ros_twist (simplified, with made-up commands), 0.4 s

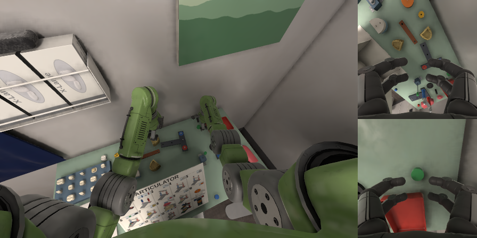R 590 -238 831, 0 0 -100, 99 14 0, 43, tips 18 -29 131, 18 29 131, -18 29 131, -18 -29 131. L 441 72 1064, 0 0 -100, 93 -38 0, 37, tips 18 26 130, 18 -26 131, -18 -26 130, -18 26 130. Base. Head -7 56. Camera 105 -9 1658, 56 -7 -83, -12 -99 0

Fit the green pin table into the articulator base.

right_twist: {linear: {x: 0.001, y: 0.005, z: -0.052}, angular: {x: 0.00, y: 0.00, z: 0.02}}
right_gripper: {position: 0.043}
right_thumb: {thumb_x: 0.000, thumb_y: 0.000, thumb_z: 0.000}
right_index: {index_x: 0.000, index_y: 0.000, index_z: 0.000}
right_middle: {middle_x: 0.000, middle_y: 0.000, middle_z: 0.000}
right_ring: {ring_x: 0.000, ring_y: 0.000, ring_z: 0.000}
left_twist: {linear: {x: 0.000, y: 0.000, z: 0.000}, angular: {x: 0.00, y: 0.00, z: 0.00}}
left_gripper: {position: 0.036}
left_thumb: {thumb_x: 0.000, thumb_y: 0.000, thumb_z: 0.000}
left_index: {index_x: 0.000, index_y: 0.000, index_z: 0.000}
left_middle: {middle_x: 0.000, middle_y: 0.000, middle_z: 0.000}
left_ring: {ring_x: 0.000, ring_y: 0.000, ring_z: 0.000}
cmd_vel: {linear: {x: 0.000, y: 0.000}, angular: {z: 0.000}}
head: {pan: 0.00, tilt: 0.00}
